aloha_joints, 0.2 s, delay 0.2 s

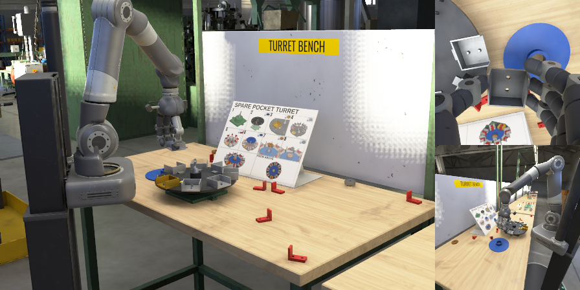R joints -7 8 47 121 -24 63 -66, 324 320 1016, 0 0 -100, -28 96 0, 55, tips 0 -39 176, 30 31 177, 0 40 178, -30 39 178. Torso joints 727. Base. Camera 138 -1600 1450, 18 96 -23, 98 -19 -3
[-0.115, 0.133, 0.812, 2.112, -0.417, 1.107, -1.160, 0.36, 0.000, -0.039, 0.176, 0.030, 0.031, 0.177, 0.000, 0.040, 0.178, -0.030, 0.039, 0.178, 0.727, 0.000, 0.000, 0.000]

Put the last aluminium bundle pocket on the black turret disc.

[-0.115, 0.132, 0.812, 2.112, -0.417, 1.107, -1.160, 0.26, 0.000, -0.028, 0.174, 0.030, 0.032, 0.178, 0.000, 0.030, 0.177, -0.030, 0.030, 0.177, 0.727, -0.093, 0.011, -0.233]
